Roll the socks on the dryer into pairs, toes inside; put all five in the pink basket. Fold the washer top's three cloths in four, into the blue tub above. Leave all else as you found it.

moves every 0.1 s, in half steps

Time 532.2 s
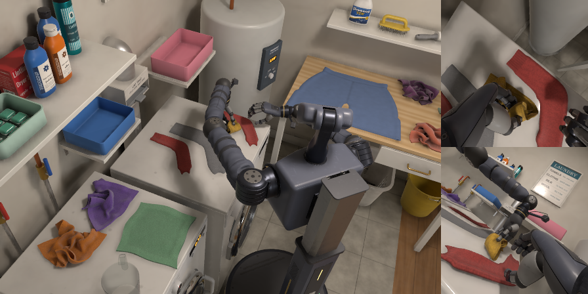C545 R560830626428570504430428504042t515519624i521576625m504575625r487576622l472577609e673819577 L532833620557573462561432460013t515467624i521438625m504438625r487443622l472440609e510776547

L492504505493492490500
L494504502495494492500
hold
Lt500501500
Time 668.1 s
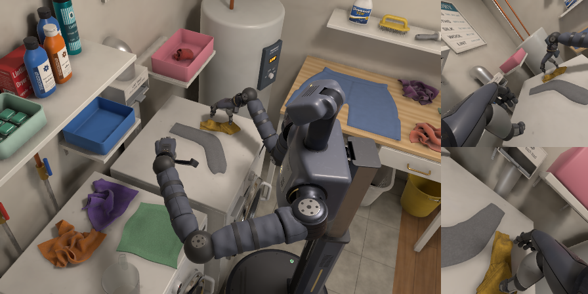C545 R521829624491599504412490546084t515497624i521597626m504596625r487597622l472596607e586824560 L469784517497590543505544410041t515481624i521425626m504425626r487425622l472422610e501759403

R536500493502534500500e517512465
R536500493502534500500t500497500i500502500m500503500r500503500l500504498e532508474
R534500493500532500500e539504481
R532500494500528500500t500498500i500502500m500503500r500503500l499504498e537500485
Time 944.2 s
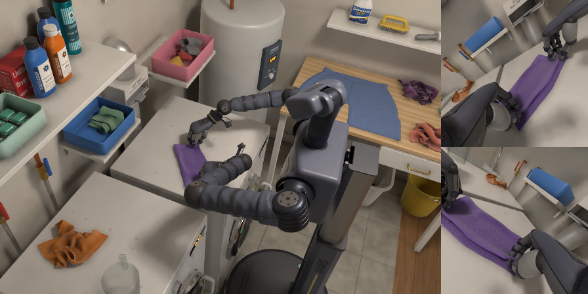C545 R491838586483597486410479462003t516540623i520557625m504557625r488552622l472554609e597780611 L506838536480597512596522483000t515460623i521444625m504445625r487449622l473447609e497775461

R512498501505500488500t499493501i501504500m500505500r500508499 L510498503497500488500t500507501i500496500m500495500r500490500l500491500
R518496505505500490500t499485501i500512501m500511501r500511499l501513500 L518498505497500488500t500515501i500488500m500489500r500487500l500488500e506518496
R523498506503500492500t499495500i500504500m500503500r500505500l501506500 L523498508499500490500t500505500i500497500m500497500r500496500l501494500e510524499
R525496508502500494500t500491500i500508500m500508500r500510500l501509500 L525496506500500494500t500510500i500491500m500491500r500490500l500489500e512522503
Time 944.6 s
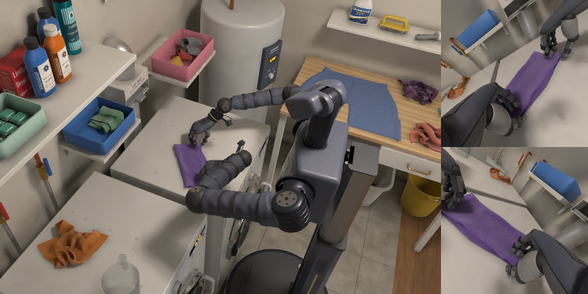C545 R495837587491599489408487462025t515527624i521567626m504567625r488565621l472568609e598777612 L510838538489599511598513483022t515472624i521435625m504435625r487435622l472434609e498780460

R525492508502500496500t500498500i500502500m500502500r500504500l500503500 L525490506500500496500t500502500i500498500m500497500r500497500l500495500e512520505
R523482506t500494500i500506500m500506500r500508500l500507500 L523484506t500507500i500492500m500492500r500492500l500492500e514522505
R518472505t500497500i500503500m500503500r500503500l500503500 L516474505t500503500i500497500m500498500r500498500l500497500e512520503
R508460501t500495500i500505500m500505500r500505500l500505500 L508460503500500502500t500506500i500494500m500495500r500494500l500495500e508516499
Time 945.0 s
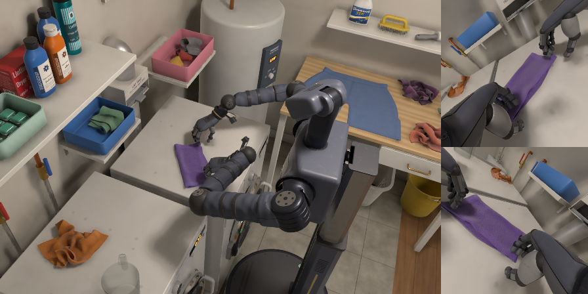C545 R500834589492599490408489462034t515522624i521572625m504572625r487572621l472575609e602773614 L515834539491599511598511483034t515477624i521428625m504428625r487428622l472426610e501784461

R500450498498500502500m500503500 L502452500500500504500t500503500i500497500r500497499e504510498
R496450498498500504500t500496500i500504500m500504500r500504500l500504500 L498452498500500504500t500505500i500496500m500496500r500496499l500496500e500500500
R496460498498500504500 L496458498500500504500m500497500e494488502
R498478498 L498476500r500498500
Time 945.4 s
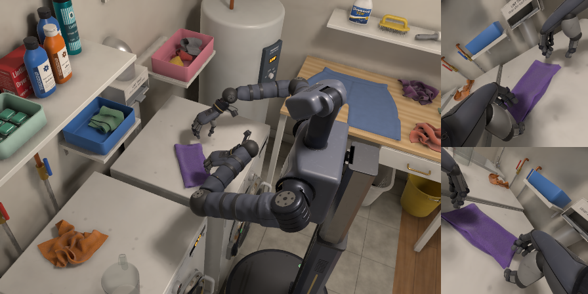C545 R499824589490599489409486462043t515518624i521576626m504576625r487576621l472579609e603770615 L514823539488599511598513482043t515482624i521424625m504424625r487424621l472422610e501784461

R500492500
L500500500
hold
R500500498 L498500496500502500500
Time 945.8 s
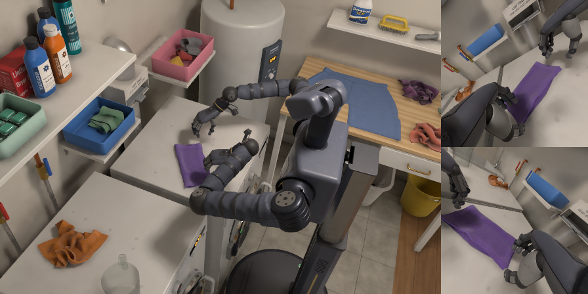C545 R499823589490599488409486462044t515518624i521576626m504577625r487577621l472579609e603769615 L514823539488599511597514483044t515483624i521424625m504423625r487423621l472422610e501783461

R501496492500504500500 L489498487502510500500
R503494484498508500500 L476496478502520500500
R504492476498514500500 L466496468504528500500
R506490469498516498500t500499500r500501500 L461494463504532500500
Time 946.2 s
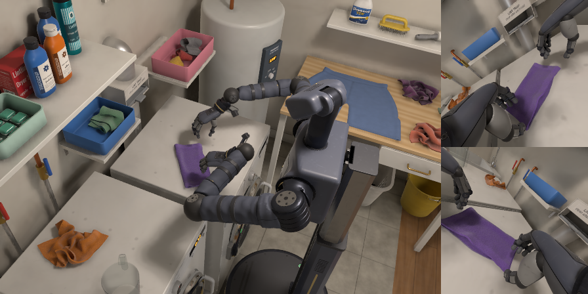C545 R500822586489599488406486468044t515518624i521576626m504577625r487577621l472579609e605768616 L510822535490598514594514469044t515483624i521424625m504423625r487423621l472422610e496781451

R508490469498516498500 L459494463504534500500
R508490471498518500500 L462494469504534500500e471466412
R508494471498518500500 L464494473504534500500
R508494469498518498500i500501500m500501500l500501500 L466494476504536500500
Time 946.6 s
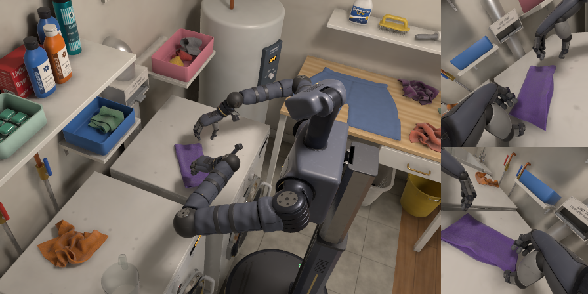C545 R502820579488599488403486481045t515517624i521576626m504577625r487578621l472579609e606768616 L501821528494598519583516446044t515483624i521424625m504423625r487423621l472422610e490775432

R507496463498520498500 L471498484502534498500
R507498461498522500500e496508498 L473500490502534498500
R507502459498524500500 L476502498502536498500
R507504457496526500500t500499500r500501500 L476504502502534498500
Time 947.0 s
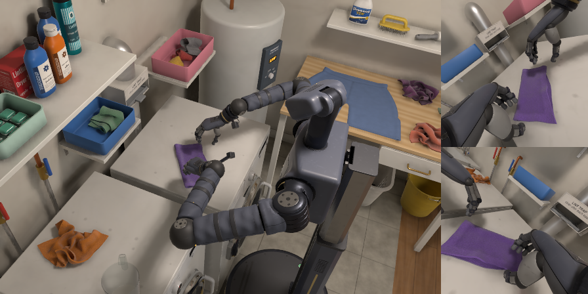C545 R503819571486598489401486498045t515517624i521577626m504578625r487578621l472580609e605770615 L495821525501598521565515426044t515483624i521424625m504423625r487423621l472422610e488769419

R507506455496528498500 L478506504502534496500e495468480
R507508453496528498500 L480508503502534496500e493462488
R506510449496528500500 L480510505502534498500
R506510447498530500500i500501500m500501500l500501500 L480512505500536498500
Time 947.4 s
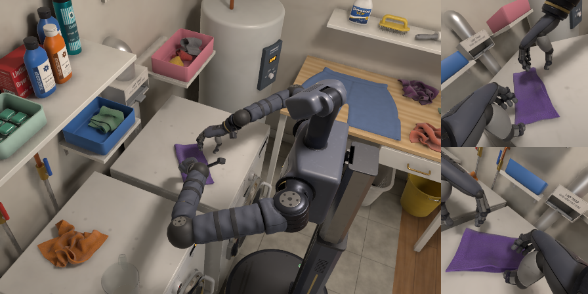C545 R505821560484598489403486519046t515516624i521577626m504578625r487578621l472580609e600780612 L491823526508598520544515411044t515483624i521424625m504423625r487423621l472422610e487761417

R506512445498532500500 L482512505500536496500
R506514445496532500500 L482512505500534496500
R506514445496532500500 L480512505500530498500e494466531
R506514445496532500500t500499500r500501500 L482510505500528500500e499510516
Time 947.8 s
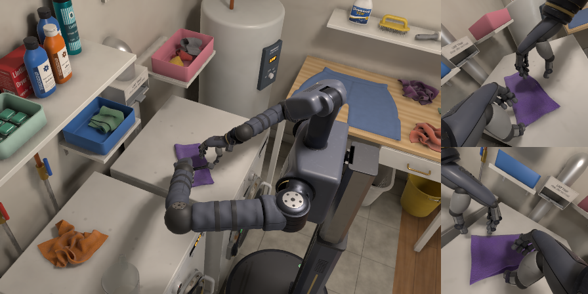C545 R506824548481598490411487543047t515516624i521578625m504578625r487578621l472581609e591795602 L487826527515597517520513403044t515483624i521424625m504423625r487423621l472422610e485751422

R506514449496530500500 L488510505500526498500
R504512452498526500500 L492508503500522498500
R505510458498524500500 L494506500500516500500
R505510464498520500500i500501500e471528456 L498504502500510500500
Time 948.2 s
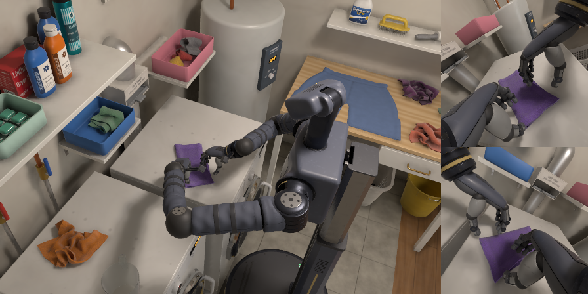C545 R507826538478597492422488562048t514515624i521578625m504578625r487579621l472581609e582807589 L485827528518597514504513401044t515483624i521424625m504423625r487423621l472422610e486759423

R504508474498516500500
R503504482500512500500
R501504490
R500500496
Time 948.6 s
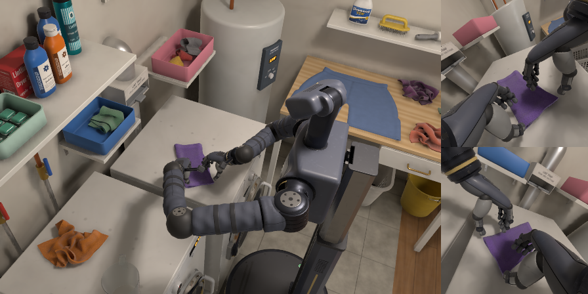C545 R508828534477597493428488569048t514515624i521579625m504578625r487579621l472581609e579810583 L485828528519597513503513401044t515483624i521424625m504423625r487423621l472422610e486760423

hold
hold
R498518500t501499500m500501500l500501500 L498516500
R496536500r500501500 L498534500
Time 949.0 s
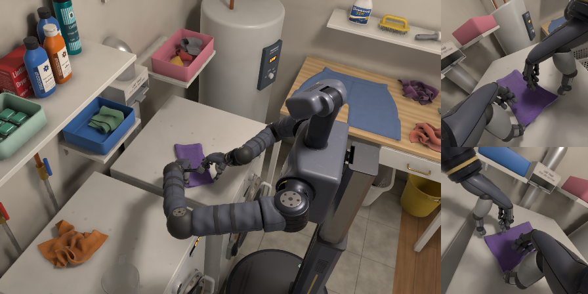C545 R507830533478597493428488568049t515515624i521579625m504579625r487579621l472581609e579810583 L484830528519597513503513401044t515483624i521424625m504423625r487423621l472422610e486761423

R496542500498500500500t500499500 L500542500
R496540498 L500542500498500500500
R498532500 L500532500
R500522500 L500522500500500500500
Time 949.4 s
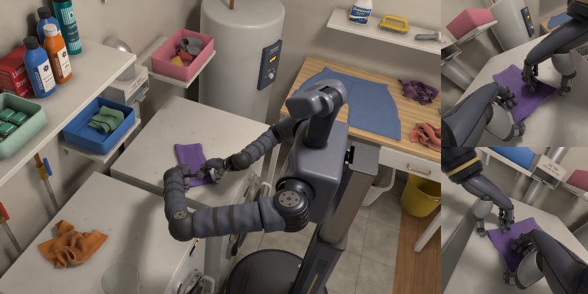C545 R506838533478597492428489568050t515515624i521579625m504579625r487580621l472581610e583812583 L484838528519597513503512401044t515483624i521424625m504423625r487423621l472422610e487767425

R500514500 L500514500
R500510500t500503500i500497500m500497500r500497500l500497500 L500510500t500497500i500503500m500503500r500503500l500502500
R498506502502500500500t500505500m500499500r500493500l500494500 L500506502502500500500t501495500m500501500r500506500l500506500
R496502504502500502500t500503500i500497500m500497500r500497500l500498500 L500502504t500496500i500503500m500503500r500503500l500502500
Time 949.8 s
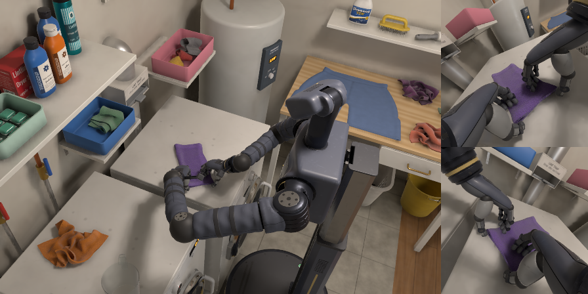C545 R506840534477597494428488568044t515518624i521576626m504578625r487576621l472577610e584812583 L484840529519597514503513401039t515480624i521426625m504425625r487427621l472425610e488769425

R496502504502500502500t500502500m500499500r500494500l500495500 L500502504502500500500t500497500m500501500r500505500l500505500
R496502504502500502500t500506499i500496499m500498500r500495500 L500502506504500500500t500494499i500504499m500502500r500504500
R496502504502500502500t501510498i500494499m500498499l500495500 L498502506504500500500t501490498i500506499m500503500r500504500l500504500
R496502504502500504500t501510499m500498500r500496500e496496506 L498502504504500500500r500503500l500503500
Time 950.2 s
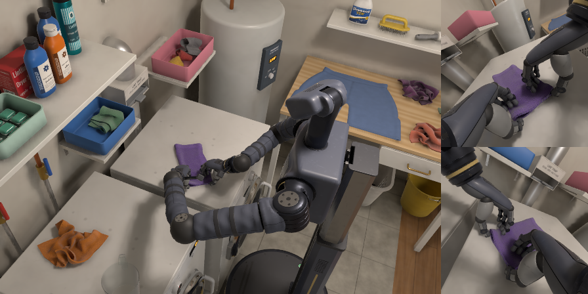C545 R505840534475597495428485568033t516525623i521571625m504574624r487572621l472573610e584812583 L484840530519597516502516401027t516472623i521431625m504428625r487431621l472429610e488770425

R494502504504500504500i500496500m500498500l500497500 L500500504506500502500t500495499m500502500
R494500504504500504500t500504500i500497500m500497501r500496500l500497500 L500500504506500502500t500497500i500503500m500502500r500503500l500503500
R496500504502500504500t500504499i500496500m500497500r500496500l500496500 L500500506506500500500m500502500
R496502504502500504500t500504499i500496500m500497500r500496500 L498500506506500500500t500497500i500502500m500502500r500502500l501503500
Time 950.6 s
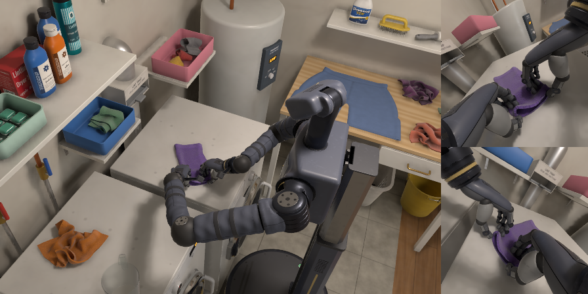C545 R504840536472596498429481568023t516530623i521567625m504570624r487567621l472569610e583811584 L484840531518596521502521402020t516469623i521434625m504431625r487435621l472432610e489773424

R496502504504500506500t500504500i500496500m500497500r500497500l501497500 L498500504506500500500t500497500i500503500m500502500r500502500e504508498
R496500502507500508500t500503500r500497500l501497500 L500502504508500499500t500497500m500503500r500503500l500503500e504510496
R496502502509500507500t500503499i500497499m500498500l500497500 L500500504510500501500t500496500i500503500
R496502502509500507500t500504499i500497499m500497500r500497500l500497500 L500500504510500501500t500496499i500503499m500503500r500503500l500503500
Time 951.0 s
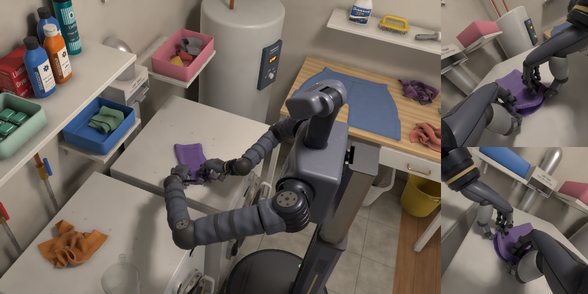C545 R503840536467594503430473566016t516534622i521563624m504566624r488564621l472566610e583811584 L484840532518595527502527404014t516465623i521438625m504434625r487437621l472435610e490775423

R498500502504500506500 L500500502508500499500t500496499i500503499m500503500r500503500
Lt500497499i500503500m500503500l500503500
Ri500498500r500498500l500499500 Li500502500
Rt499502500m500499500l500498500 Lt500498500i500502500r500501500
Lt500498500m500502500r500502500l500501500
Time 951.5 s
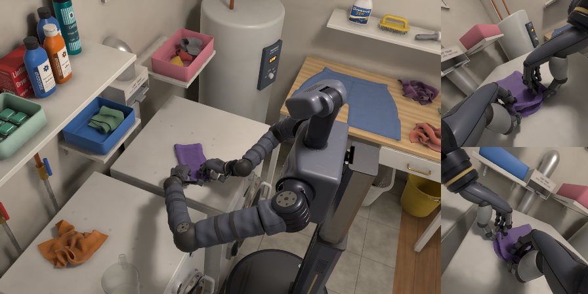C545 R503840537465594504431471566011t516536622i521561624m504564624r487561621l473563610e584812584 L484840532518594529502529404008t516462622i521441624m504437625r487441621l472439610e491778422

Rt500502500i500498500m500498500r500498500 Lt500497500i500502500l500501500
Rt500502500l500499500 Lm500503499r500502500l500502500
Rt500503500i500498500m500498500r500498500l500499500 Lt500497499i500503499
Rt500503499i500497500m500498500r500498500l500498500 Lt500496499m500503499r500502500l500502500
Rt500503499m500498500r500497500 Li500503499
Rt500503499m500498500l500498500
Rt500503499i499497499
R500500500m500498499r500498500 L500498500
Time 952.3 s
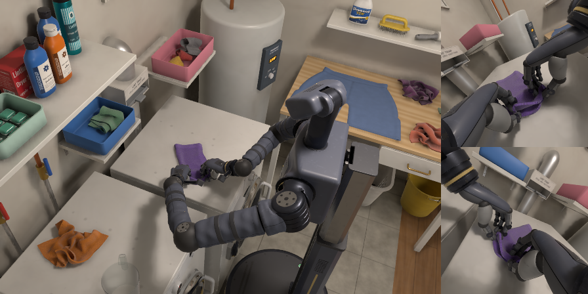C545 R503840537465594505431471566007t516538622i521559624m504562625r487559622l473559610e584812584 L484840532518594529502529404006t516461623i521441624m504439625r487444621l472442610e491778422

R498488504496500496500t500504499l500499500 L498488504496500500500m500502500
R499474508492502495500 L497474508494498500500
R497460512489502493500m500499500 L497460512494498500500i499503500l500501500
R495452516489502493500r500499500 L495452514494496498500m500502500r500501500
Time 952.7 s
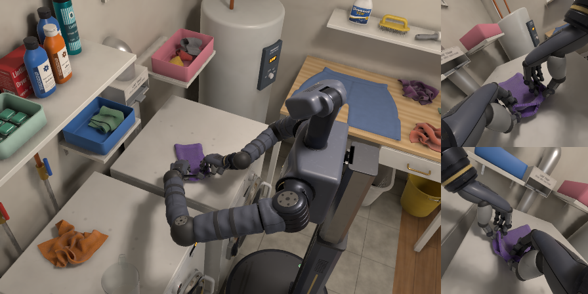C545 R503833539470595499430479568005t516539622i520559624m504560624r487557622l473559610e583810585 L483833534518595526504525403005t516461623i521442625m504440625r487444621l472442610e489772424

R494448523487502493500e488478521 L494450521496496500500t500496499i500504499
R494450531487504493500m500499500e492474527 L492450529500496502500t500495499i500504499l501501500
R493452541490504495500i500497499e496474526 L489452537502496502500i500504499m500502499r500501500
R491454547490504497500l500499500e502474528 L485454541502494502500l500501500
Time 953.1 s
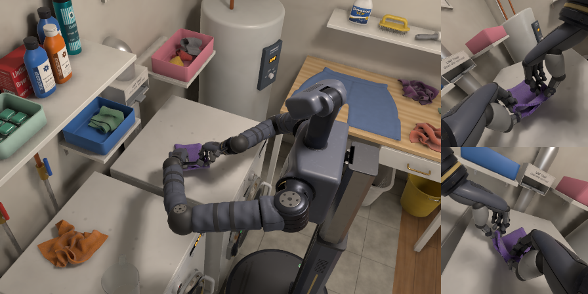C545 R501822546474596491431488572005t516539622i520559624m504560624r487556622l473559610e581805590 L481822541516595526507525404004t516461623i521442625m504441625r487445621l473443610e486764429

R488458555490504497500e506472530 L486458551504494502500t500494498i500505499m500503499r500502500l500501500
R484466559490504495500r500499500e508470531 L482464557504492502500
R486474557492504495500e508472527 L484474553504492502500l500501500
R489480547494504496500e508478521 L487480543504494502500i499505498
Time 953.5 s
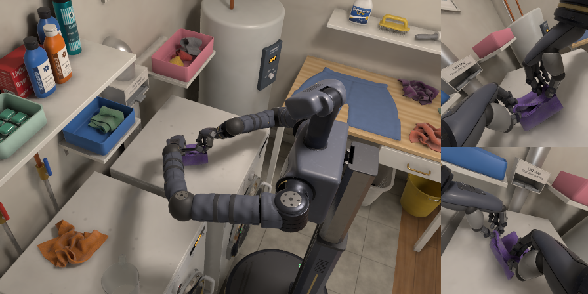C545 R498815558477596485433496574005t516539622i521559624m504560624r487556622l473558609e582799597 L478815553514595530512528405003t516461623i521443625m504441625r487447621l472444610e486759439

R494488527 L492490525
Rm500499500 L496496506
Rt500503499 L500500498502500500500
Lm500503499
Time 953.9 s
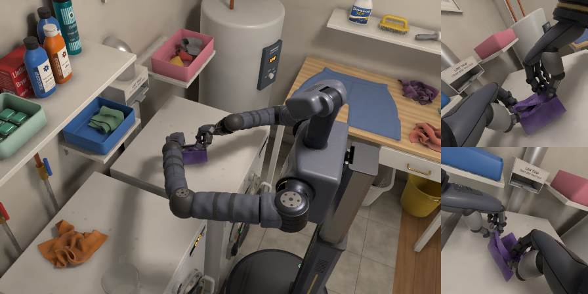C545 R497814560477596484434496575004t516539622i521559624m504559624r487555622l473558609e583797598 L477814555514594531512529405003t515460623i521442625m504441625r487447621l472445610e487760441

hold
hold
hold
hold
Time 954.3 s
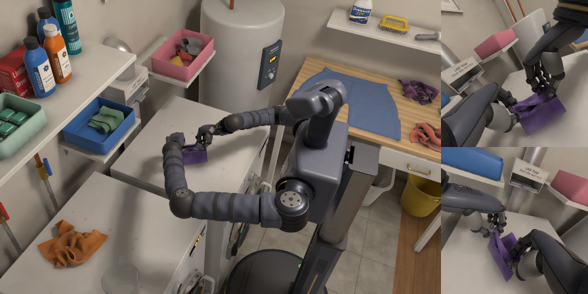C545 R497814560477596484434496575004t516539622i521559624m504559624r487555622l473558609e583797598 L477814555514594531512529405003t515460623i521442625m504442625r487447621l472445610e487760441

R494510523498502498500 L494508521500496502500
R487518545494504498500 L487518545502494502500
R486526559492504499500 L484526561502492502500e519520561
R485532565494506496500 L483530565502492504500e523520568
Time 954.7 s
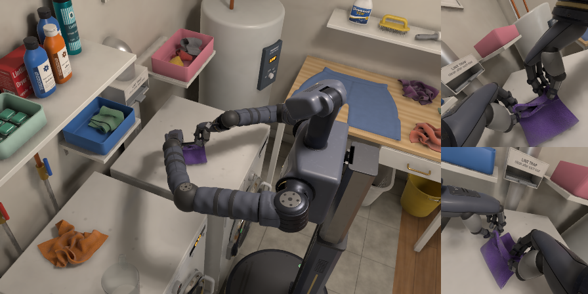C545 R495819570478596481436501577004t516539622i521559624m504559624r487555622l473558609e587796601 L474819566511594533516531406003t515460623i521443625m504442625r487447621l472445610e489763450

R486534557496506496500 L486534557500492504500
R489538545496504496500 L487536545500494504500
R491538539496504498500 L487536537500494504500
R491538535498506498500 L488536533500494502500
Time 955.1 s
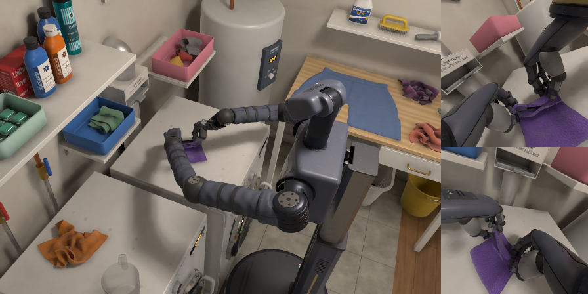C545 R492827579480596479439505579004t516540622i521559624m504559624r487555622l473558609e590795602 L471827576508594533520531407003t515460623i521443625m504442625r487447621l472445610e496769463

R492536531498504498500t500503499 L490534533500496502500
R494534527498502496500 L492532529498496500500
R496526522500502496500 L494524525
R497520516i500496500 L495518516498498502500
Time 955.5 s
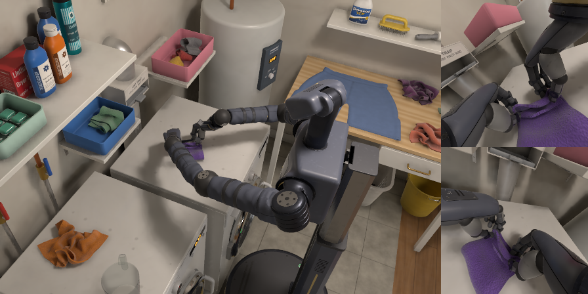C545 R491833585482596478440507580004t516540622i521559624m504559624r487555622l473558609e591796601 L470833582507595532522530407003t515460623i521443625m504442625r487447621l472445610e504775475

L497512508
R500502502i500496499
R500500500t500504499m500499500r500499500l500499500
hold
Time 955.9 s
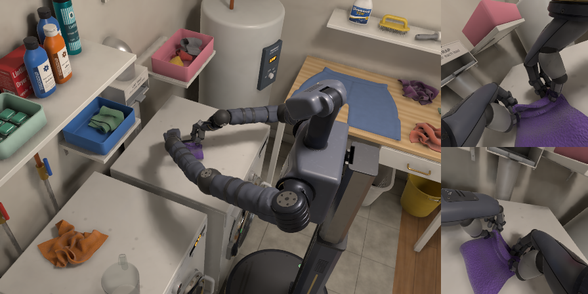C545 R490834586481596478440507580004t516540622i521558625m504559625r487555622l473557609e591796601 L470834582506595532522529407003t515460623i521443625m504442625r487447621l472445610e507775478

R500502500502502500500i500496499
R498504506508502499500 L499500508506498502500
R497504512514500501500 L497500514510498505500
R497502510512498501500
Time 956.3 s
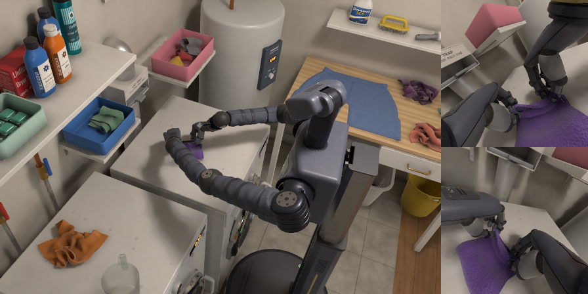C545 R490835588481597485441501581003t516540622i521558625m504559625r487555622l473557609e591797601 L469834584504593536522534409003t515460623i521443625m504442625r487447621l472445610e508777479

Rt500504499 L498500502
hold
Rm500499499l500499500
hold
R500502502502500504500t499500500i500497499m499500500r500502500l500502500 L498498502502500500500t501498499i500503499m500501499r500498500l500498500
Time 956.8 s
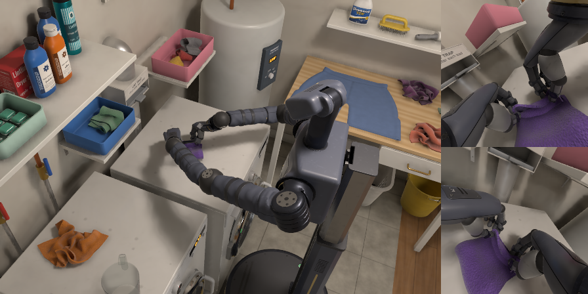C545 R490835588481597486440500580003t516541622i521558625m504558624r487555622l473556609e590797601 L469834584504593536522534409003t515460623i521443625m504442625r487447621l472445610e509777479

R500502506506500506500t499494501i500502500m500503501r500506500l500506500 L498496504504500500500t500504501i500498500m500498500r500493501l500494500
R499502514508500505500t499485502i500510500m500510501r500514500l498513500 L500494504504500502500t500512501i500491500m500491500r501491500l500489500
R495500520511500507500t499490502i500505501m500504501r500508500l500507500e506492506 L500488504504500502500t500508501i500495500m500495500r500492500l500494500
R494500525511500509500t499485501i500509500m500508500r500510500l500510500 L500476500504500502500t500514500i500489500m500490500r500491500l501492500
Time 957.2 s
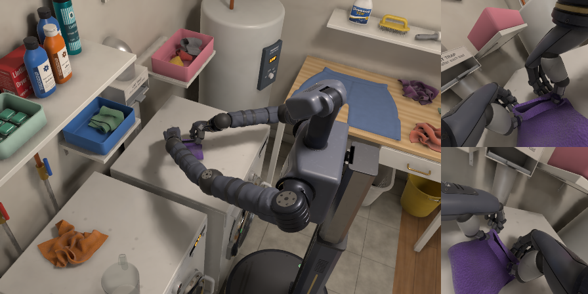C545 R489835591476597492441492580020t515531624i521565625m504565625r487565622l472566610e592796601 L469833585503592538522537410018t515469624i521436625m504436625r488439621l472436610e508777478

R492500527511500509500t500488500l501507500 L500464496506500502500t500505500i500496500m500497500l500495500
R492498529509502507500t500489500 L501452488t500508500i500493500m500493500r500491500l500491500
R494494527508502505500m500502500 L503444482504502498500t500503500i500497500m500497500r500495500
R494482523506500504500t500496500i500501500m500502500r500501500l500501500 L506446471t500505500i500495500m500494500r500494500l500493500
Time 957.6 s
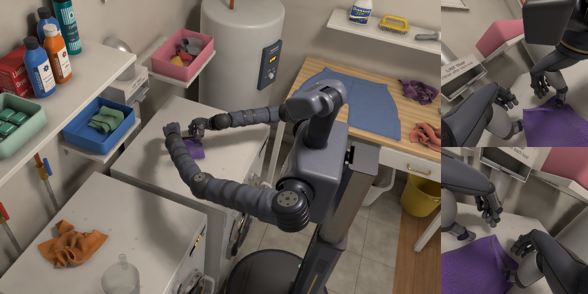C545 R487835597471596499442483579037t515518624i521570625m504570625r487571622l473573610e594795602 L469823583503591542521540411033t515477624i521429625m504429625r488429622l472427610e500773470

R495470516504500502500t500495499i500505500m500505500r500505500l500505500 L505452462502500498500t500504500i500496500r500496500
R502458500502502500500t500499500 L504462450e455444439
R507454481502506496500i500506500m500505500r500506500l500506500 L506472443498498498500i500498500r500498500l500498499e462434441
R504464478502506494500t500499500i500505500m500505500r500505500l500505500 L504482452498496498500
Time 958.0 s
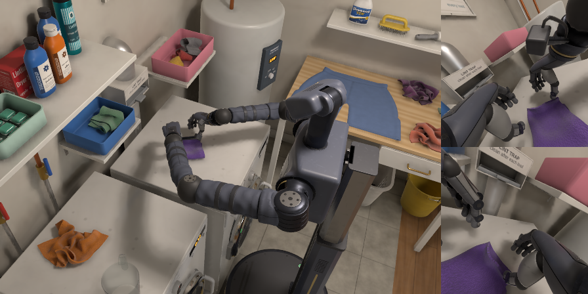C545 R487826598471596502443482580045t515515624i521575625m504575625r487576622l473578610e592793603 L470814573503591542522540411040t515481624i521425625m504425625r487425622l472423609e490760456

R503480480502506494500t500499500 L503490464498496500500l500499500
R501488486500506494500 L502492470496496500500
R503490486500504496500 L502492472496496500500
R503488486502504496500 L502494468498496498500e495450488
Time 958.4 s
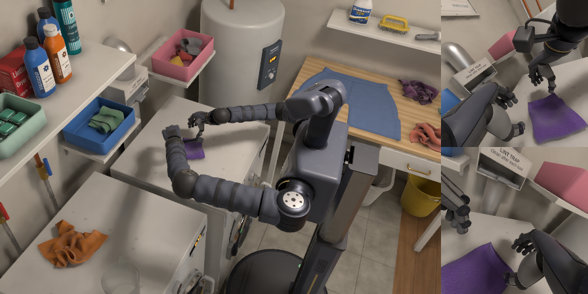C545 R488823594475597503446484582050t515514624i521579625m504579625r487579622l473582610e588794602 L470812565502592540525539411041t515481624i521425625m504425625r487424622l472422609e488747452

R503488484502506494500t500498500i500503500m500503500r500503500l500503500 L503492460496496498500t500501500m500499500e487500457
R500494476499508492500e488502497 L501490438494490498500e482534419
R498498468499512492500t500497500e465508483 L498486416494486500500i500499500m500499500r500499500l500499500e485532401
R497500462501516490500t500496500i500503500m500503500r500503500l500503500 L497484406494486500500t500501500
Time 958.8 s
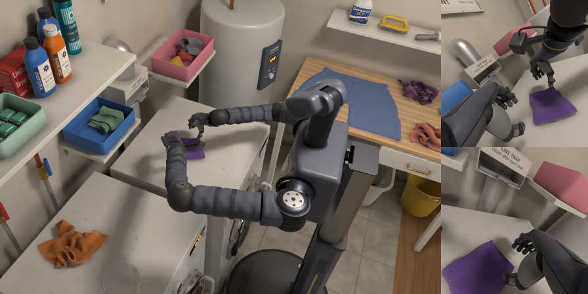C545 R489821589480598505451486586054t515512624i521581625m504582625r487582622l472585610e582795600 L470810552500593537531535412042t515482624i521424625m504424625r487424622l472422609e485750437

R497498462501520488500 L499484406492484501500t500501500i500499500m500499500r500499500l500499500
R497498466499520490500t500496500i500505500m500505500r500505500l500503500 L501486412490486501500r500499500
R498500468499518490500t500498500i500503500m500503500r500503500 L500490422492488499500t500501500i500499500m500499500r500499500l500499500
R498500476499514492500t500495500i500505500m500505500r500505500l500504499 L499494438494490498500r500499500
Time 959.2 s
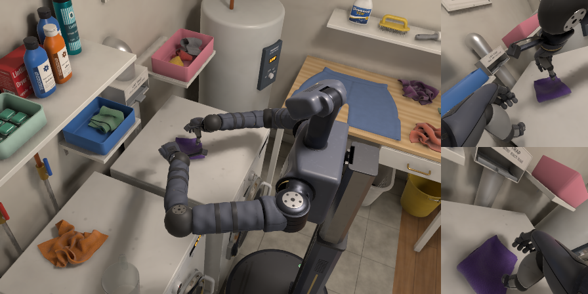C545 R488821581489599507463490592063t515508624i521586625m504586625r487586622l472589609e571799592 L470807532496595531541530414044t515483624i521423625m504423625r487423622l472421609e486751417

R497498482500510494500 L501496456494494498500
R499500490 L500496476
L502498494498500500500
hold
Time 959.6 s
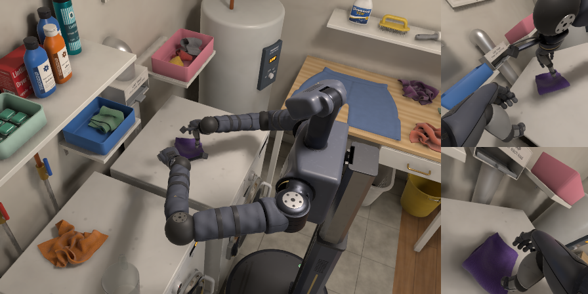C545 R488821579492599507467491594070t515505624i522589625m504589625r487590622l472591608e568799590 L470806525495596529544528415045t515483624i521423625m504423625r487422622l472421609e487750412

hold
R488516499500506500500t500499500i499501500m500501500r500501500l500501500
R476530496500510500500t500498500i499502500m500502500r500502500
R472538496500510500500
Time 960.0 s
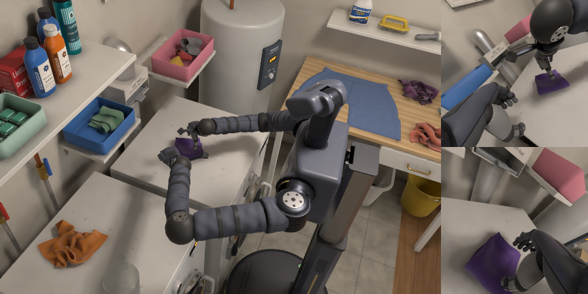C545 R486825579493599507470491595071t515504624i521590625m504590625r487590622l472592608e566800587 L470806526495596528544528414045t515483624i521423625m504423625r487422622l472421609e486750412

R476542498498510500500i500501500l500501500
R486538499496506500500 L500500500
R496532500494502498500
R500528500492500499500e506502502
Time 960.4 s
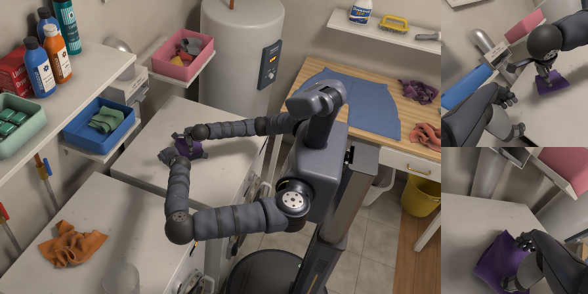C545 R482833578494600504475494597073t515503624i521591625m504591625r487591622l472592608e564803583 L470806526495596528544528414045t515483624i521423625m504423625r487422622l472421609e486750412

R502526500494500498500
R502520502496500498500
R500516500t500503500i500497500m500497500r500497500l500499501
R500510500t500506500m500498500r500494500l500496501
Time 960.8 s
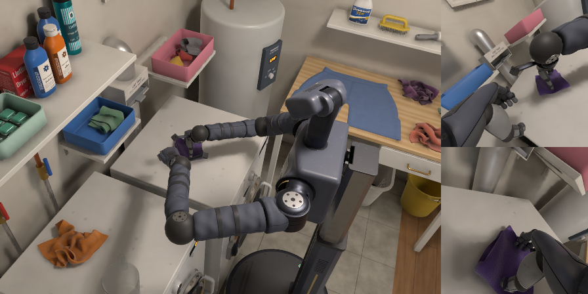C545 R482837578495600501475498597073t515503624i521590625m504591625r487591622l472592608e565803584 L470806525495596528544528414045t515483624i521423625m504423625r487422622l472421609e486750412

Rt500511500i500494500m500497500r500494500l500495501
Rt501516500i500492500m500496500r500494500l500496500
Rt501514500i500492500m500495500r500495500l500496500
Rt500512499i500492500m500494500r500494500l500496500
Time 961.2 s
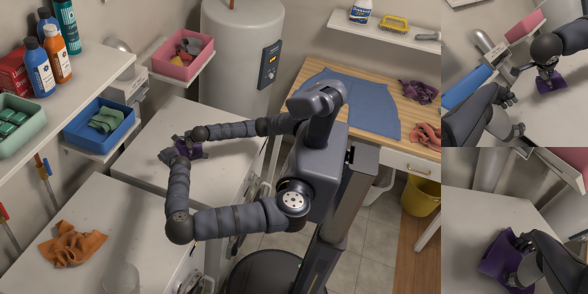C545 R482838578494600501475497597053t516516624i521584625m504586625r487584622l473585609e565803583 L470806525495596529544528415045t515483624i521423625m504423625r487422622l472421609e486750412

R500502500502500500500t500509499i500491500m500493500r500493500l500494500
Rt500508499i500491500m500493500r500493500l500494500
Rt500508499i500492500m500493500r500493500l500494500
Rt500508499i500492499m500494500r500494500l500494500
